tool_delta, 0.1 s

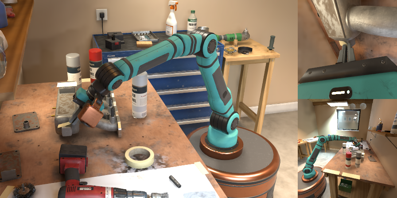R -274 645 1129, -63 77 -12, 75 64 14, 4. Base. Camera 1614, 1 44 90, 100 -2 0

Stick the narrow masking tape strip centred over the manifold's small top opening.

R500505501500500500503
